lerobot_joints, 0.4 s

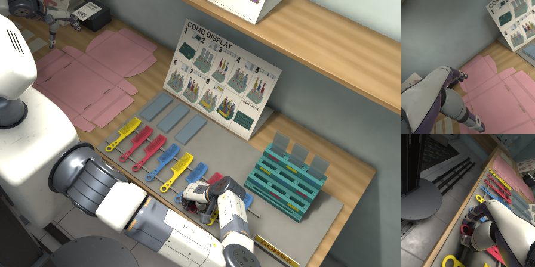R joints 26 69 -63 104 -77 51 98, 341 -280 25, -3 0 -100, -9 100 0, 18, tips 15 29 124, 24 63 126, 6 62 125, -10 40 63, -21 40 57. L joints 84 91 -85 124 67 -59 40, 468 391 294, 0 0 -100, -100 0 0, 96, tips 15 12 123, 21 -106 124, 4 -106 125, -13 -107 122, -28 -104 102. Torso joints 796. Camera -146 -618 1272, 48 33 -81, 61 -79 4
{"right_j1.pos": 25.9, "right_j2.pos": 69.2, "right_j3.pos": -63.4, "right_j4.pos": 104.0, "right_j5.pos": -77.4, "right_j6.pos": 50.9, "right_j7.pos": 98.4, "right_grip.pos": 19, "right_thumb_x.pos": 15.2, "right_thumb_y.pos": 29.4, "right_thumb_z.pos": 124.4, "right_index_x.pos": 23.7, "right_index_y.pos": 62.6, "right_index_z.pos": 125.5, "right_middle_x.pos": 6.0, "right_middle_y.pos": 62.4, "right_middle_z.pos": 125.3, "right_ring_x.pos": -10.0, "right_ring_y.pos": 40.0, "right_ring_z.pos": 63.1, "right_little_x.pos": -21.1, "right_little_y.pos": 39.6, "right_little_z.pos": 56.7, "left_j1.pos": 83.6, "left_j2.pos": 90.8, "left_j3.pos": -85.0, "left_j4.pos": 124.1, "left_j5.pos": 66.5, "left_j6.pos": -58.7, "left_j7.pos": 40.0, "left_grip.pos": 100, "left_thumb_x.pos": 15.1, "left_thumb_y.pos": 12.0, "left_thumb_z.pos": 123.1, "left_index_x.pos": 21.1, "left_index_y.pos": -105.6, "left_index_z.pos": 124.2, "left_middle_x.pos": 4.0, "left_middle_y.pos": -106.2, "left_middle_z.pos": 125.3, "left_ring_x.pos": -12.6, "left_ring_y.pos": -106.9, "left_ring_z.pos": 121.5, "left_little_x.pos": -28.1, "left_little_y.pos": -104.4, "left_little_z.pos": 102.2, "t1.pos": 795.8}

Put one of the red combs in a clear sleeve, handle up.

{"right_j1.pos": 25.6, "right_j2.pos": 70.7, "right_j3.pos": -62.3, "right_j4.pos": 105.0, "right_j5.pos": -74.3, "right_j6.pos": 50.8, "right_j7.pos": 97.3, "right_grip.pos": 3, "right_thumb_x.pos": 16.2, "right_thumb_y.pos": 45.3, "right_thumb_z.pos": 119.7, "right_index_x.pos": 22.5, "right_index_y.pos": 54.2, "right_index_z.pos": 123.3, "right_middle_x.pos": 5.5, "right_middle_y.pos": 54.8, "right_middle_z.pos": 122.3, "right_ring_x.pos": -10.0, "right_ring_y.pos": 40.0, "right_ring_z.pos": 59.5, "right_little_x.pos": -20.9, "right_little_y.pos": 39.6, "right_little_z.pos": 53.9, "left_j1.pos": 83.7, "left_j2.pos": 90.8, "left_j3.pos": -85.0, "left_j4.pos": 124.1, "left_j5.pos": 66.5, "left_j6.pos": -58.7, "left_j7.pos": 40.0, "left_grip.pos": 100, "left_thumb_x.pos": 15.0, "left_thumb_y.pos": 12.0, "left_thumb_z.pos": 123.1, "left_index_x.pos": 21.1, "left_index_y.pos": -105.6, "left_index_z.pos": 124.2, "left_middle_x.pos": 4.0, "left_middle_y.pos": -106.2, "left_middle_z.pos": 125.3, "left_ring_x.pos": -12.6, "left_ring_y.pos": -106.9, "left_ring_z.pos": 121.5, "left_little_x.pos": -28.1, "left_little_y.pos": -104.4, "left_little_z.pos": 102.2, "t1.pos": 795.8}
